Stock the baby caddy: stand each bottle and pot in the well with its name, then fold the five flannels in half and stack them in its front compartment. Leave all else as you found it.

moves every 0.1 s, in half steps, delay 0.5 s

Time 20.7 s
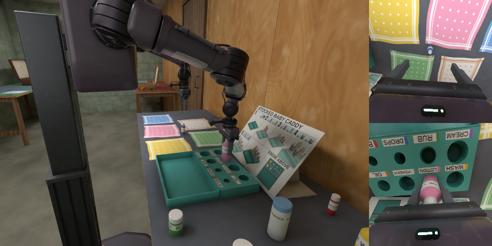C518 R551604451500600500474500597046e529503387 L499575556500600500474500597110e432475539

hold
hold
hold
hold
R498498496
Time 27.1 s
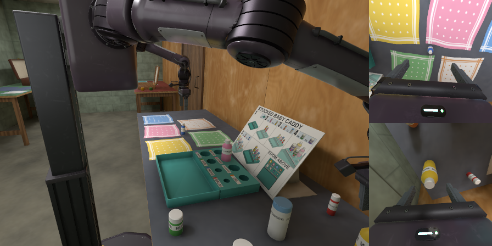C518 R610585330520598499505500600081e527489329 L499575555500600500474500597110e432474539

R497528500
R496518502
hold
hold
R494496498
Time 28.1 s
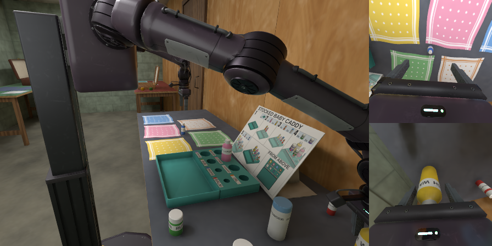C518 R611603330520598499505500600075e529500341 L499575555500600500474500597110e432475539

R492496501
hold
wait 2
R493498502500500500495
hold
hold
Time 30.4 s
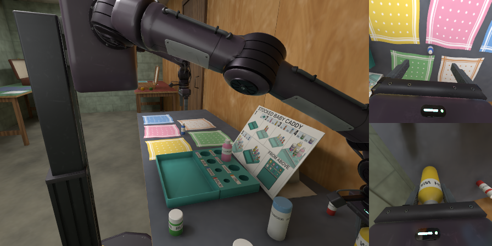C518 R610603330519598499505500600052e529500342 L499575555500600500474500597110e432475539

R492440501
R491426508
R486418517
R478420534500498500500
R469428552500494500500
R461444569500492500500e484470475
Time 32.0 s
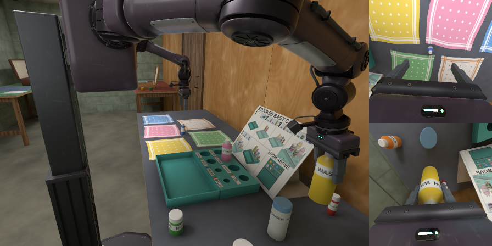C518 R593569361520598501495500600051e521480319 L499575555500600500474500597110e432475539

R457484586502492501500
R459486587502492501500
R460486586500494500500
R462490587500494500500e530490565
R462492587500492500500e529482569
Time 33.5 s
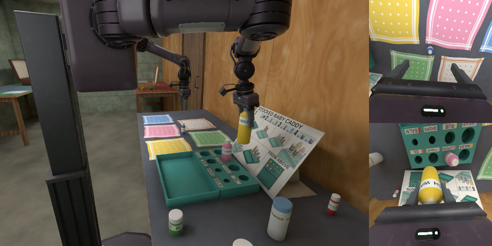C518 R561560434518598505473500596051e537474362 L499575556500600500474500597110e432474539

R468516576500492500500
R475540564501494498500
R483566538
R493582512
R498584499
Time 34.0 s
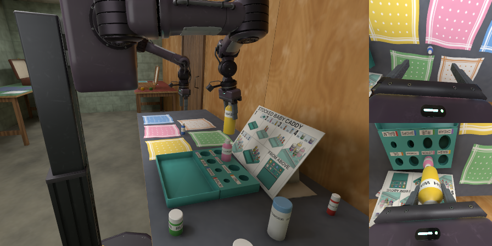C518 R551560459518598506467500594051e534475385 L499575556500600500474500597110e432475539

R499576494
R499564494
R498550496
R497534498
R498520496
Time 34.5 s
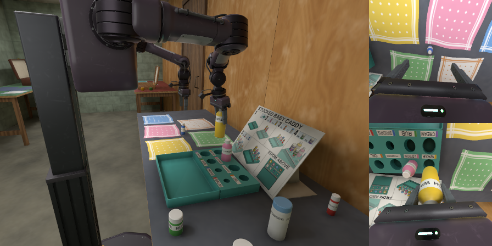C518 R547576471518598507464500593051e530485396 L499575556500600500474500597110e432475539

R498508496
hold
hold
hold
hold
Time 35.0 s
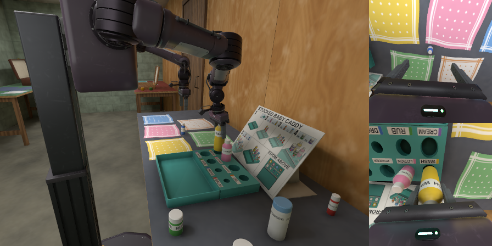C518 R547591471518598507464500593051e527493398 L499575556500600500474500597110e432475539

hold
R501496496
R503498492
hold
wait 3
R500498497
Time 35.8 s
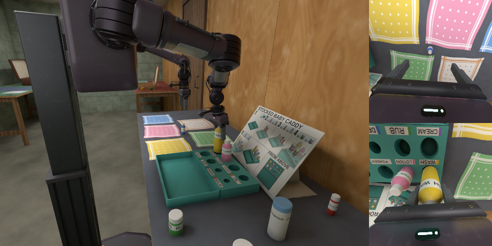C518 R547592471518598507464500593051e528493398 L499575556500600500474500597110e432475539

R501498496
R501500496
R501502496
R498504496
R497506498
R498506499
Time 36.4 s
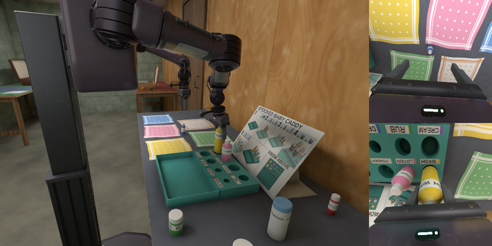C518 R548592471518598507464500593051e528493398 L499575556500600500474500597110e432475539

R500506497
R498508496
R498512496
R498516496
R498518496
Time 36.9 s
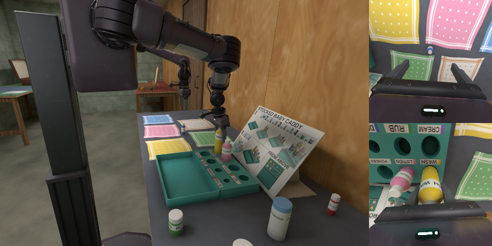C518 R548595471518598507464500593051e527495398 L499575556500600500474500597110e432475539

R498518496
R498516496
R500512497
hold
hold
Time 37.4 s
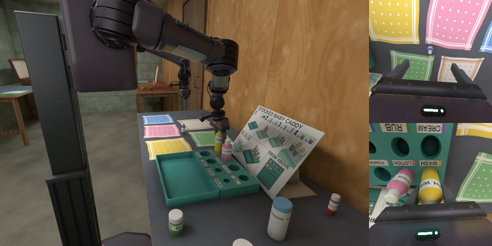C518 R548599470518598507464500593051e526497399 L499575556500600500474500597110e432475539

R500500497
hold
R500500497500500500513
hold
hold
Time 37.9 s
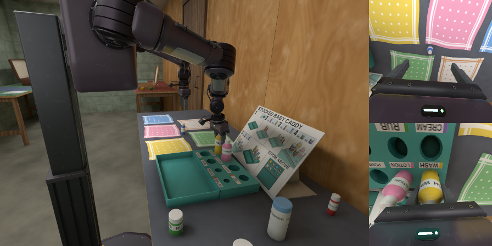C518 R548602470518598507464500593051e525499400 L499575556500600500474500597110e432475539

hold
R497500498
hold
hold
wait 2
R498486496
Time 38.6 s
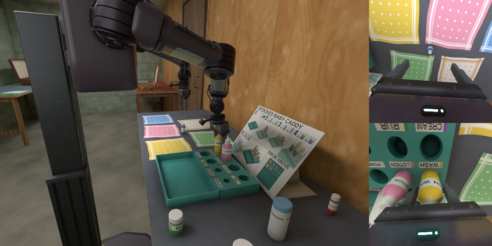C518 R548603470518598507464500593064e524499400 L499575556500600500474500597110e432475539

R498470496
R498456496e508476499
R498442496e511466499
R500426497e512460497
R501416493
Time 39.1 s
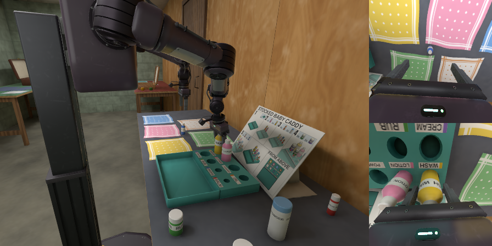C518 R548602470518598507464500593064e525499400 L499575556500600500474500597110e432475539

R503420474
R504434450499502502500
R510462423498502503500
R512488407499502504500e523488426
R513500400499502504500e519490415
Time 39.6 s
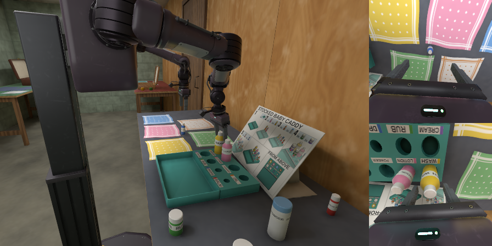C518 R548587471518598507464500593064e529489396 L499575556500600500474500597110e432474539

R513500400499502504500
R513500400499502504500
R513500400498502503500
R513498400498502503500
R513498400499502504500e491488421
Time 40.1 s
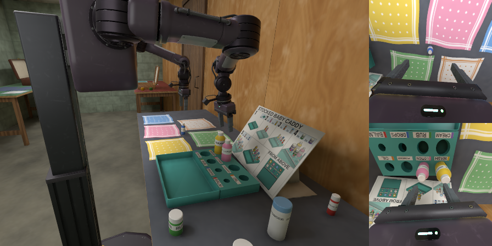C518 R550575453516598506465500594064e536483376 L499575556500600500474500597110e432475539

R513500400499502504500
R513500400499502504500
R513498400
R514500402498502503500
R513500403498502503500
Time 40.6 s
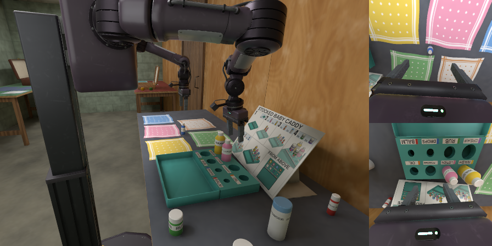C518 R554575426513599505467500594064e536481351 L499575556500600500474500597110e432475539

R511500402499502504500e468490441
R511498402499502504500
R513498403498502503500
R511500402498502503500
R511500402499502504500
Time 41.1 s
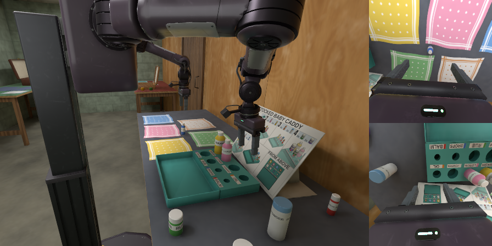C518 R559576399510599503469500595064e528480329 L499575556500600500474500597110e432475539

R513498403
R514498402498502503500
R511498402498504503500
R513500403
R512500405498502503500
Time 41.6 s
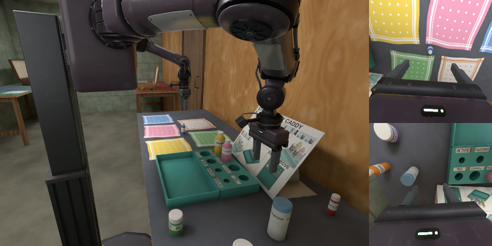C518 R562576372506600502470500595064e517479313 L499575556500600500474500597110e432475539

R510500403498502503500
R512504405499502504500
R512516410499502504500
R508546435
R503574464e526508518
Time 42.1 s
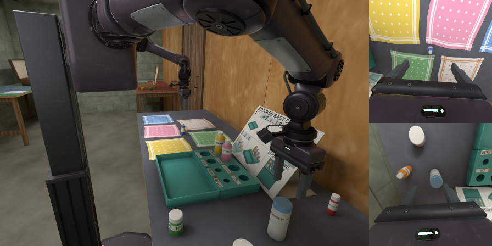C518 R567576345503600501472500596064e507479305 L499575555500600500474500597110e433475539

R500586484
R500582497
R494572501
R496560502
R497550500
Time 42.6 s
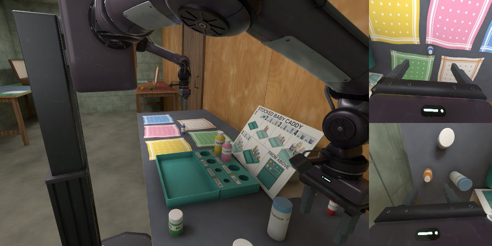C518 R570583323500600501474499596064e507480305 L499574555500600500474500597110e433475539

R499542502
R499530502
R497522500
R497510500
hold
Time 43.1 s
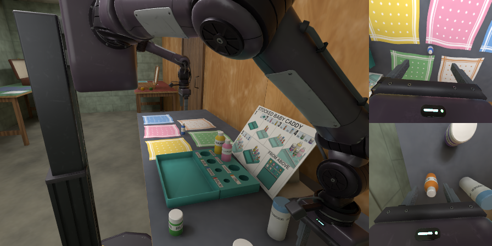C518 R570604321500600500474500596064e514486312 L499575555500600500474500597110e433474539

hold
hold
R499498502
hold
R497498500500500500495
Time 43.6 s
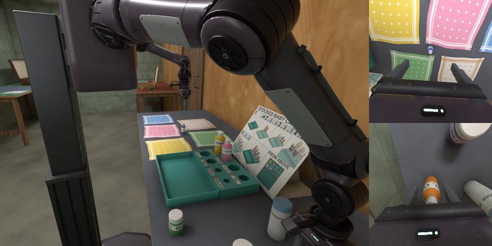C518 R570611321500600500474500596064e516489314 L499575555500600500474500597110e433474539

R497498500
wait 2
R497498500500500500495
hold
R497498500500500500495
hold
R497498500498500499495
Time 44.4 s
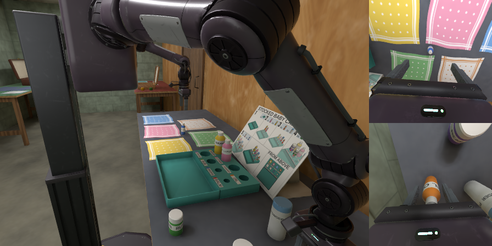C518 R570611322500600500474500596059e516489314 L499575555500600500474500597110e433474539

hold
R500498500500500500495
hold
R497498500500500500495
hold
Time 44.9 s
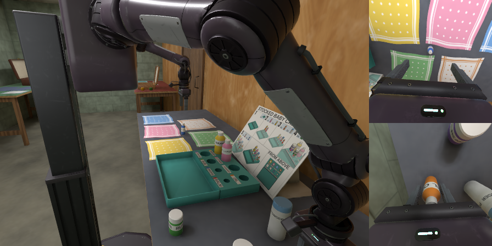C518 R570611322500600500474500596044e516489314 L499575555500600500474500597110e433474539

hold
hold
R497498500500500500495
hold
hold
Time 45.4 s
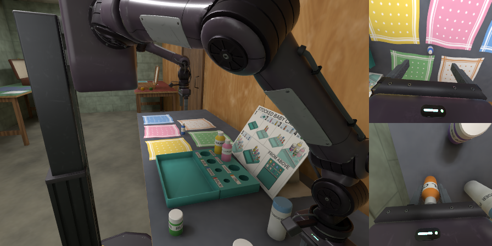C518 R570611322500600500474500596037e516489314 L499575555500600500474500597110e433475539

hold
hold
R496498502
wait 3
R499486502
R499470502
R497454500
R496440499
R497424500
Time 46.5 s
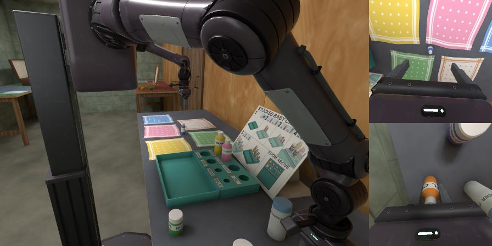C518 R570611322500600500474500596037e516489314 L499575555500600500474500597110e433474539

R497414500
R498406503
R497406510
R494420536
R492442565
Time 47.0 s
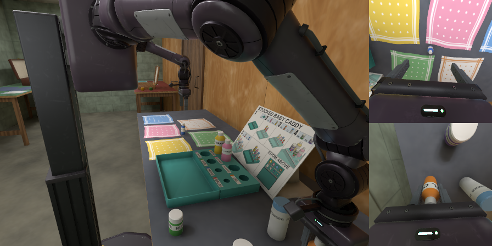C518 R570597322500600500474500596037e511483308 L499575555500600500474500597110e433474539

R490468584
R490488597e533494523
R490498599e538494530
R489498598e541496535
R487498597
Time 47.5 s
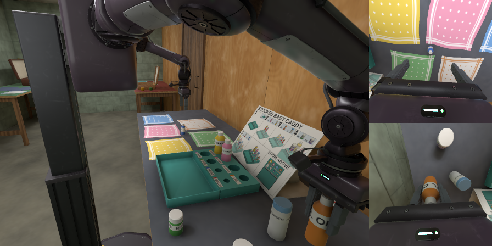C518 R569576329500600500474500596037e506479304 L499574555500600500474500597110e433475539

R487496597
R487498597
R489498598
R489498598e548500561
R489498598 Le510496497
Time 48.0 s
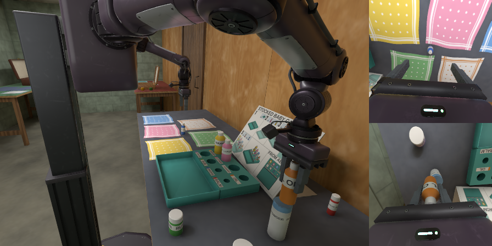C518 R567574356500600500474500596037e515478311 L499575556500600500474500597110e433475539

R489498598
R488498595
R487500594
R490504594
R491528579
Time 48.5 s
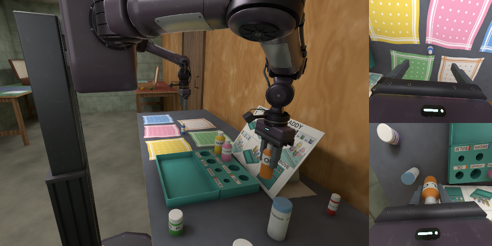C518 R564574383500600499474500596037e526478326 L499575556500600500474500597110e432474539

R492554562
R496570535
R498576509
R498568496
R498554493e499522520
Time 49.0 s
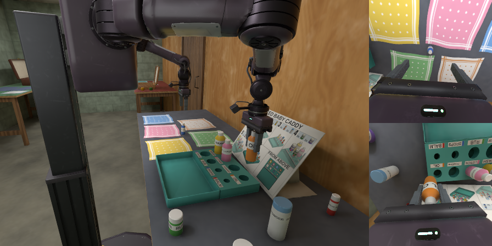C518 R562577409500600499474501596037e535481346 L499575556500600500474500597110e433474539

R498536496
R498522499
R498510499
hold
hold
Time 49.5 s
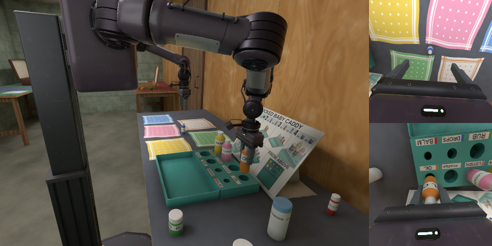C518 R561596414500600500474500596037e535490354 L499575556500600500474500597110e432474539

hold
hold
R500498497
hold
R498498496
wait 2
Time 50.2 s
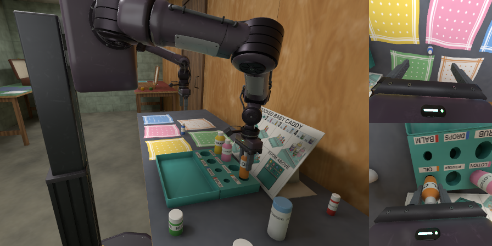C518 R561600414500600500474500596037e535492355 L499575556500600500474500597110e433474539

hold
R498500499
R500502500
R500502497
R500504497
R500506497
R498506499
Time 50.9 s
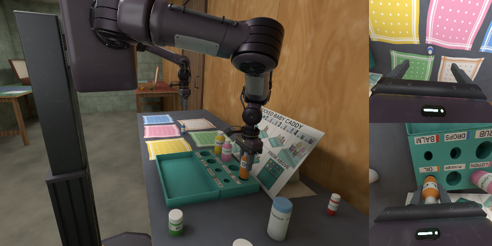C518 R561600414500600500474500596037e535492355 L499575556500600500474500597110e433474539

R498506499
R498506499
R497508498
R498510496
R500514497
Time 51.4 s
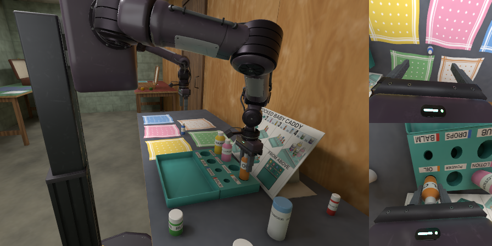C518 R561602414500600500474500596037e535493356 L499575556500600500474500597110e433474539

R498516499
R497518498
R498518499
R498516499
R498514496
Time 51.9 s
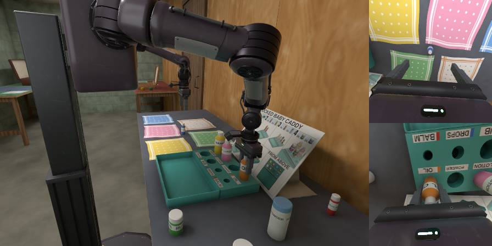C518 R562605414500600500474500596037e535495357 L499575556500600500474500597110e433474539

hold
R498500499
hold
hold
R498502499500500500517
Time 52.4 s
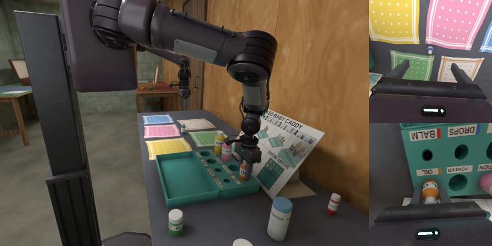C518 R561610414500600500474500596037e534497359 L499575556500600500474500597110e433474539

hold
hold
hold
hold
hold
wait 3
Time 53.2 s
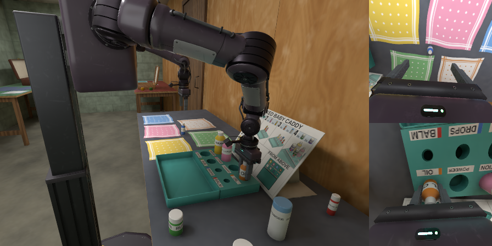C518 R561610414500600500474500596038e534498359 L499575556500600500474500597110e433474539

hold
hold
R500486497
R498470499
R497454498
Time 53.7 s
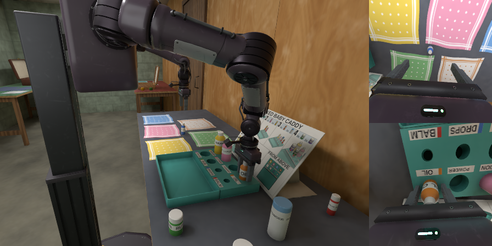C518 R561610414500600500474500596054e534498359 L499575556500600500474500597110e432474539

R498442496e506468489
R500426497e507460488
R499418492500500500503e505460481
R501426470
R505444443500500500506
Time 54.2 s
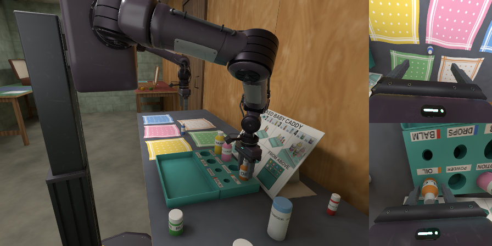C518 R561605414500600500474500596054e534495357 L499575556500600500474500597110e433474539

R509470418
R510490403500500500510
R511498399
R511500399500500500504e475488442
R510500401
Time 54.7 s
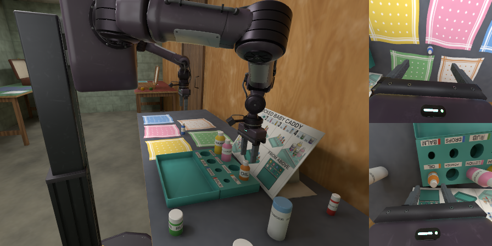C518 R562586408501600500474500596054e534484346 L499575556500600500474500597110e433474539

R510498403499500502504
R511500402
R510506403500500500500
R508526419
R504546440
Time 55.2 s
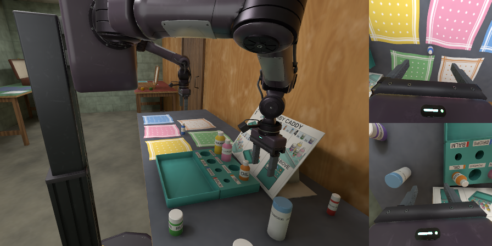C518 R566584381501600500474500596068e526481326 L499575555500600500474500597110e433474539

R502554468
R500554490500502500503e515512522
R500550500e517512526
R499542502
R497534500
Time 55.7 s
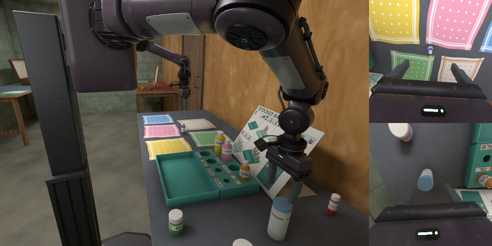C518 R568590358500600500473500596072e519482317 L499574555500600500474500597110e433474539

R497522500
R498510499
hold
hold
hold
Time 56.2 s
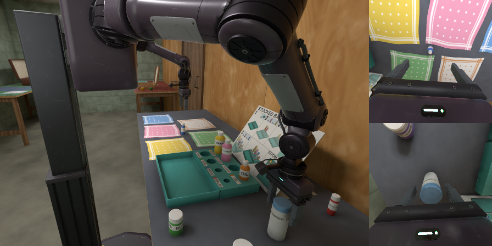C518 R569603356499600500474500597075e522487321 L499575556500600500474500597110e433474539

R497498500
hold
R496498502
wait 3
R500498500500500500495
hold
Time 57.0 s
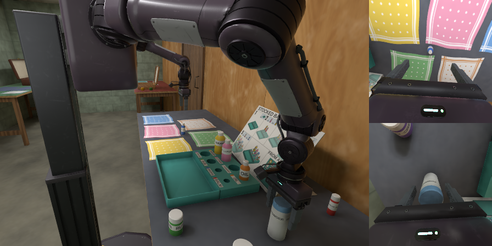C518 R569605357500600500474500597075e523487322 L499575556500600500474500597110e433474539

hold
hold
hold
R496498499500498500495
hold
R498500499500500500495
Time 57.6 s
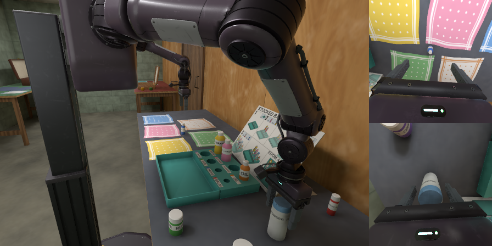C518 R569605357500600500474500597074e523487322 L499575556500600500474500597110e433474539

hold
R497498500501500498495
hold
R498498499498500499495
hold
